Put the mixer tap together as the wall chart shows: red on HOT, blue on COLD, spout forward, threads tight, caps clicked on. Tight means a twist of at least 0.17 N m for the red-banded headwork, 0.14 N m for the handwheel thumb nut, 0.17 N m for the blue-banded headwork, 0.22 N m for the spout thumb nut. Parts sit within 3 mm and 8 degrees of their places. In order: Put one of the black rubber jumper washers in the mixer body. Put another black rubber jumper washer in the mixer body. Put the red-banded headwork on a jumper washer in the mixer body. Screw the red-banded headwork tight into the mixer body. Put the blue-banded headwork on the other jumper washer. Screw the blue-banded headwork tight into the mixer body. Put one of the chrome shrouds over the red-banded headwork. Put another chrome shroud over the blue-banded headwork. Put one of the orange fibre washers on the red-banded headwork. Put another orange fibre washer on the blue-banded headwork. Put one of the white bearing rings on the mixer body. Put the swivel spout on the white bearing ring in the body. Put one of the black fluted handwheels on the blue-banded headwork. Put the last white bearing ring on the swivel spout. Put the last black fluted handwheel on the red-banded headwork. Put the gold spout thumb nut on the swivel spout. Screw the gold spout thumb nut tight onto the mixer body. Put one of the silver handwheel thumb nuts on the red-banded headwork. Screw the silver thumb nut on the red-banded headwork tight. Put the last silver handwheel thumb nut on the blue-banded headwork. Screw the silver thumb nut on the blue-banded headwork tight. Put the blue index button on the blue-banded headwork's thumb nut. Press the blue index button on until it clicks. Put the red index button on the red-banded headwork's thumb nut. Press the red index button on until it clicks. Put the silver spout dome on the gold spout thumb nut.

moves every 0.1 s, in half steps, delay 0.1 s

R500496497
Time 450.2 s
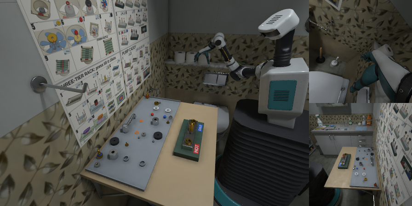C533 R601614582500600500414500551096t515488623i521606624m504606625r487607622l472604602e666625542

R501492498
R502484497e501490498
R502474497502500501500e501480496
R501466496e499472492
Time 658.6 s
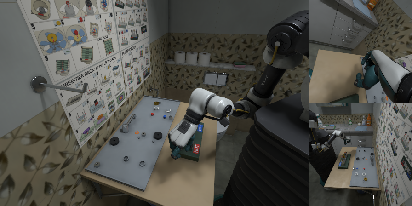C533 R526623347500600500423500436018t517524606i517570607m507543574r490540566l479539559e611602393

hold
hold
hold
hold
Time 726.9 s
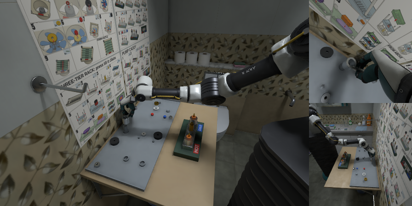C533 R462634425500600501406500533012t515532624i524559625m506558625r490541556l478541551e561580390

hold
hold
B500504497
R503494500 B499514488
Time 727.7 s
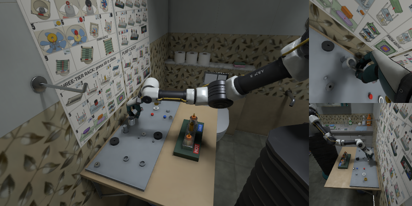C533 R473635424500600500408500539012t515532624i524559625m506558625r490542556l478541551e570581382

B498556452
B498552455
B498542463
B498530473
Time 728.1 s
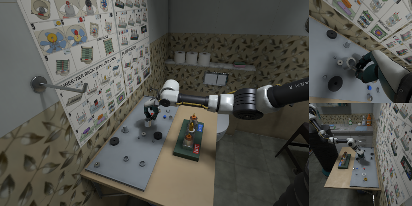C533 R497634418500600501415500552012t515532624i524559625m506558625r490542556l478541551e586580364

B499516486
hold
hold
hold
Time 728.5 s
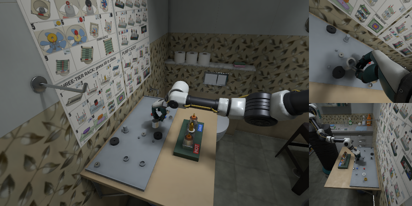C533 R505635416500600500418500557012t515532624i524559625m506558625r490542556l478541551e591580358

R502492494500500500500
hold
hold
hold
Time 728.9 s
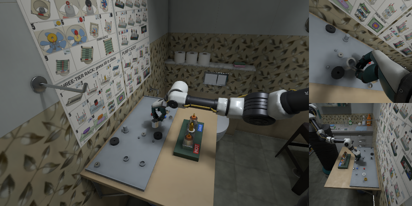C533 R505635417500600500417500556012t515532624i524559625m506558625r490542556l478541551e591580358

hold
hold
hold
R504490495
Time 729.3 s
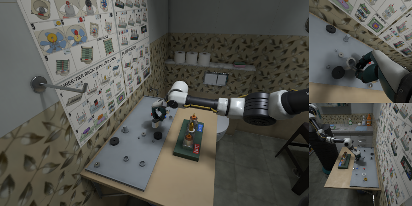C533 R505635417500600500417500556012t515532624i524559625m506558625r490542556l478541551e591580358

R506484495500502500500
R515480493500508500500
R521476491500512500500
R531472488501516498500
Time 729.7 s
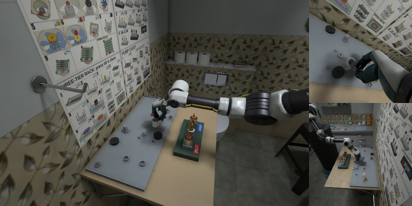C533 R506633416500600500419500559012t515532624i524559625m506558625r490542556l478541551e593581358

R538470485501520498500
R546468481500524500500
R552466479500530500500
R564464477501536498500
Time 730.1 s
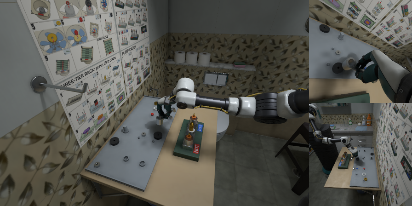C533 R513628414501600500428500570012t515532624i524559625m506558625r490542556l478541551e604582361

R572464473501540498500
R581462470501546498500
R588462467500550497500
R600466464500558497500
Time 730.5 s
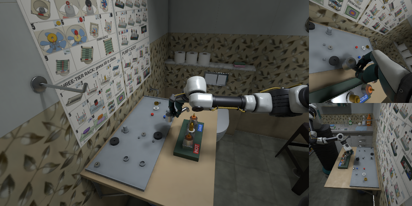C533 R528621408501600501452499588012t515532624i524559625m506558625r490542556l478541551e619579367

R604472462501560496500
R595486465499556494500t501521492r500501500
R580502471498546496500
R549518484498530496500
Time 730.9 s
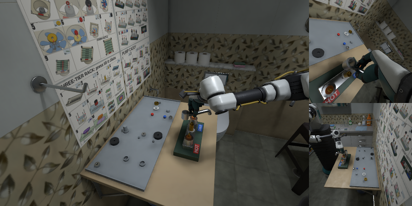C533 R549616401502600501492499600012t515532624i524559625m506558625r490542556l478541551e632567375

R523526492500514497500
R505526496
R500520497500500497500
R498512499
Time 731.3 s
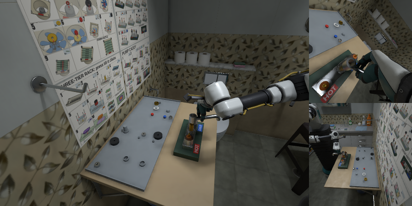C533 R556621399503600500505500600012t515532624i524559625m506559625r490543556l478541551e635569373

R500506497
hold
hold
hold
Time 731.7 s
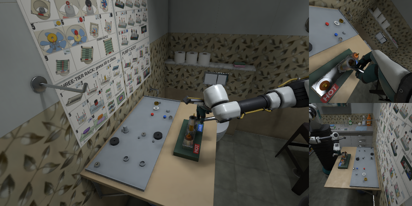C533 R556623398504600500505500600012t515532624i524559625m506559625r490543556l478541551e634573370

hold
R498498499
R496498499
hold
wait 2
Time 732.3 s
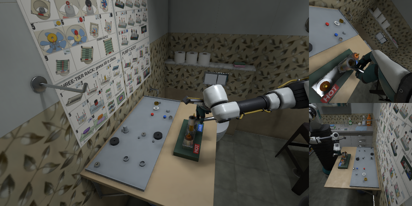C533 R556624399504600500505500600012t515532624i524559625m506559625r490543556l478541551e634574370

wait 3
Rt503521493
hold
hold
R498498499
R498500499
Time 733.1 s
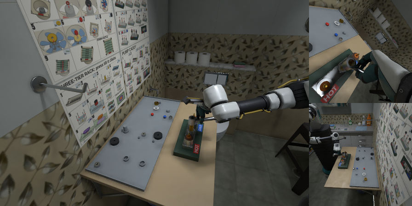C533 R556624399504600500505500600012t515532624i524559625m506558625r490543556l478541551e634574370

R500502497
R500502497
R498502499
R498502499
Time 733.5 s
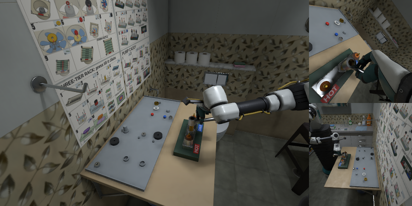C533 R556625399504600500505500600012t515532624i524559625m506558625r490543556l478541551e634575369

R500504497
hold
hold
hold
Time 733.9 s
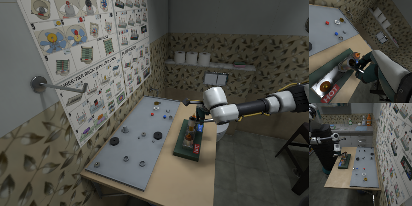C533 R556626399504600500505500600012t515532624i524559625m506558625r490543556l478541551e634576368

R498502499
R498510499
R498518499
R497524498
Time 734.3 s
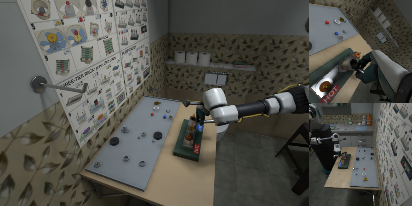C533 R556627399504600500505500600011t514532624i524558625m506558625r490543556l478541551e634577367

R498524499502502501500i499492497m500491496
R500524497t501509496m500496498
R500518497
R500512497t501510496
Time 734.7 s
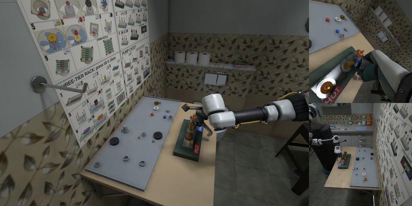C533 R556633399504600500506500600000t516544621i523553623m506551622r490543556l478541551e633582362

Ri498493498m500496498
hold
hold
Rt501511496i498492497m499495498
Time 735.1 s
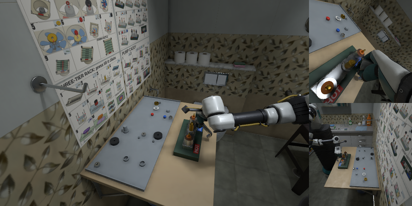C533 R556635399503600500506500600000t516544621i523552624m506551622r490543556l478541551e633584360

Rt501508497i499494498m499496499
Rt500503499i500498499m500499499
Rt500499500i500501500m501502500
Rt500497500i500503500m501504500
Rt500495500i500505500m500505500
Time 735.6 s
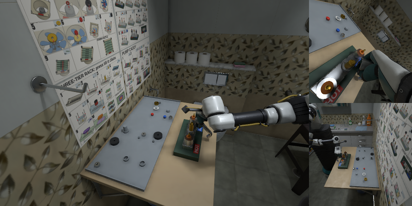C533 R556635399503600500506500600000t516543621i523553624m506551623r490543556l478541551e633584360

Rt500483502i501514500m501516501r500499502l500500503
R500498497t499480502i501518500m500519501r500498507l500499503
Rt499480502i500513501m500515502r500499505l501498506
Rt499493501i500505501m499505501l500499503
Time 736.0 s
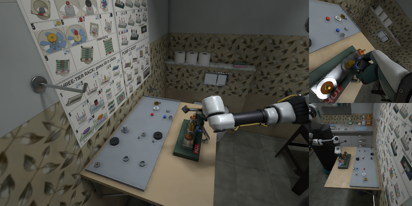C533 R556635399503600500506500600015t516533623i524562624m507562623r490542557l478541552e633584360

Rt500501501i500499501m499499501r500500502
Rr500500502l500500502
Ri500498500
Rr500500502
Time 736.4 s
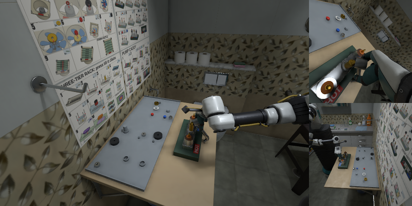C533 R556635399504600500506500600034t515522624i524571625m506571625r490541563l478540556e633584360

Rr500500502l501500502
hold
Rt500505500i500495500m500495500r500499502l501499502
Rr500499501
Rt500505500i500495500m500495500
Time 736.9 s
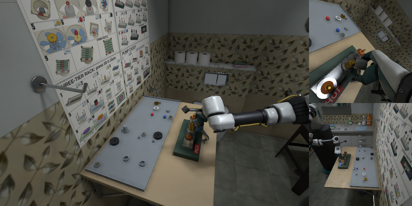C533 R556635399504600500506500600028t515525625i524568625m506568625r490541566l479539560e633584360

Rt500505500i500495500m500495500
Rt500505500i500495500m500495500
Rt500502500i500497500m500495500
Rt500499500i500501500m500495500
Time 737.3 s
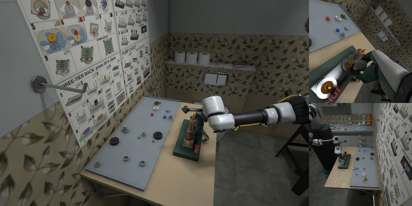C533 R556635399504600500506500600018t515529625i524563626m506562625r490540566l479539560e633584360

Rm500495500
Rm500495500
Rm500495500
Rt500505499i499498499m500499499
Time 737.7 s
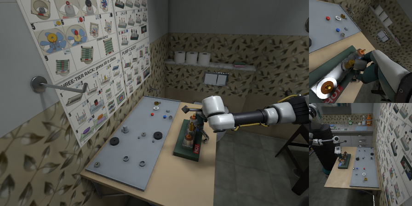C533 R556635399504600500506500600018t515528625i524564626m506557626r490540566l479539560e633584360

Rt500509498i499496499m500499498r500500498l500501498
Rt500508498r500500497l500500497
Rm500498499
Rm500497499r500500497l501500497
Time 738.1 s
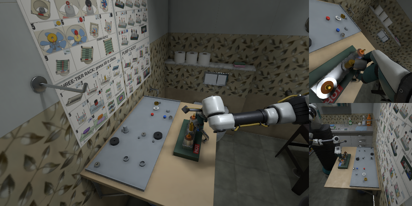C533 R556635399504600500506500600015t516530625i523562625m506557625r490540564l479539558e633584360

Rt500507498m500496499r500500497
Rt500508498i500497499l501501498
Rt500510497m500496498r500500497l500501498
Rt501514496i499495499m499494497l500501498
R498496499t501516496i499495499m499493497r500501497l500500498
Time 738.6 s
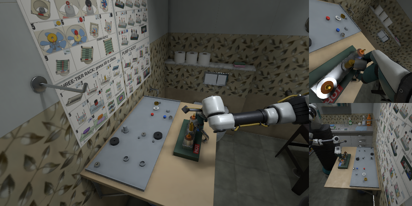C533 R556635399504600500506500600013t516530624i524561625m506557625r490540560l479540554e633584360

R500494500l500501498
R501492498r500501498
R502488497t500515495r500501498
R504482498m500492496l500501499
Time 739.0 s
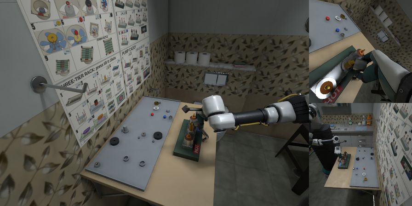C533 R556634399504600500506500600012t516532625i523560625m506557625r490541558l478541552e633583361

R506476499
R506472499r500501499
R507470497t500516494i500495498m500490495
R507472497t500518494i499494498
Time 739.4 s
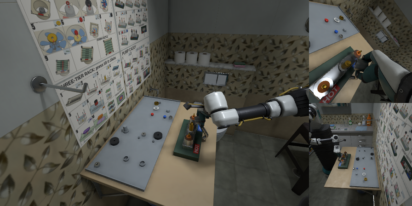C533 R558630399503600500506499600012t516532624i523560625m506557625r490542556l478542551e635579365

R502482497t500520493i499493498m499488494
R500492497
hold
hold
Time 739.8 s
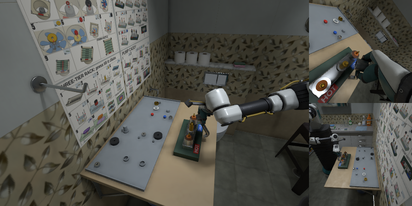C533 R558627399503600500506500600011t515532624i523559625m505557625r490542556l478542551e636574369

R500492497
R501486496
R502480497
R502480497
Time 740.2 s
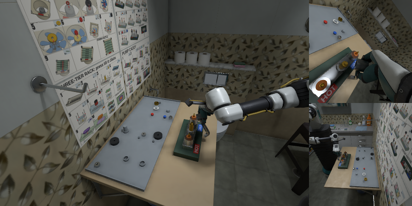C533 R559626399503600500506500600011t515532624i523559625m505557625r490542556l478542551e637572370

R501486498
hold
hold
hold
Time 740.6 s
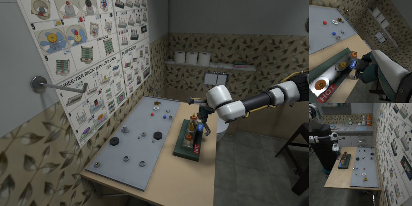C533 R559624399504600500506500600011t515532624i523559625m505557625r490542556l478542551e637568374

R495496496 B499500500
R491496499 B497500500
R488496499 B495500500
R487496498 B493500500
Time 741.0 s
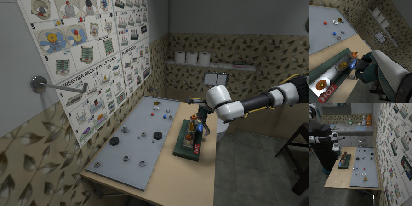C533 R559624399504600500506500600011t515532624i523559625m505557625r490542556l478542551e637569373

R483496500 B490500500
R480496500 B489501500
R477496501 B488501500
R473496500 B486500500
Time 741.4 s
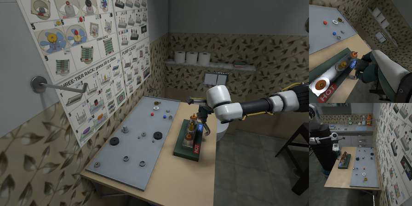C533 R559624399504600500506500600011t515532624i523559625m505557625r490542556l478542551e637576368

R468496499 B485500500
R470496500 B485500500
R469496502 B484500501
R469496502 B484500501
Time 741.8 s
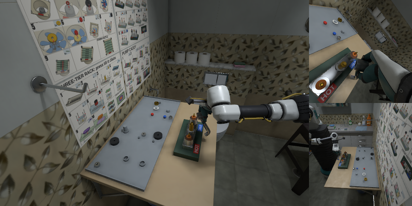C533 R559624399504600500506500600011t515532624i523559625m505557625r490542556l478542551e636583361

R470496500 B484501500
R471496499 B485501500
R473496500 B486500500
R474496501 B487500500
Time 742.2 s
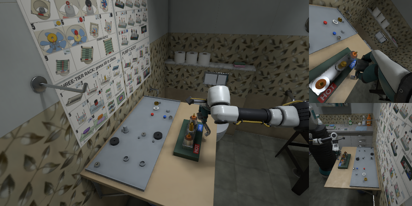C533 R559624398504600500506500600011t515532624i523559625m505557625r490542556l478542551e634588355

R477498501 B489500500
R480496500 B490500500
R481496499 B492500500
R488496499 B494500500
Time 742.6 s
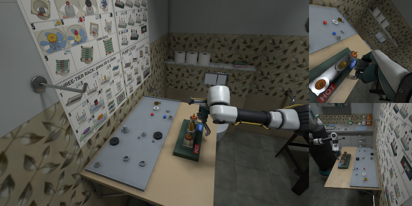C533 R559624399504600500506500600011t515532624i523559625m505557625r490542556l478542551e633589352

R491496499 B496500500
hold
hold
hold
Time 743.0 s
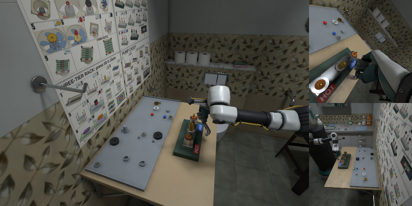C533 R559624399504600500506500600011t515532624i523559625m505557625r490542556l478542551e633590351

R501488496500498500500
R504478491500492500500
R504468478500482500500
R498464462499472502500
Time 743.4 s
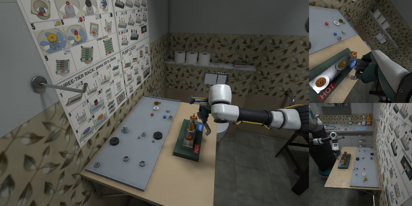C533 R559622397504600500502500600011t515532624i523559625m505557625r490542556l478542551e634589352

R489468440500458500500
R479478423500446500500
R472488413501432498500
R469492411501422498500
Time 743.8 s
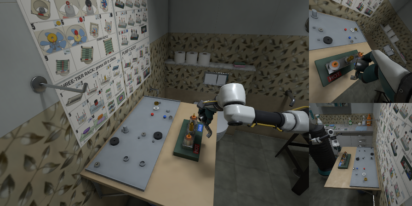C533 R556616384503600502468500595011t515532624i523559625m505557625r490542556l478542551e639591350

R471498414500420497500
R471502420500420497500
R470502426501420498500
R470504429503424500500
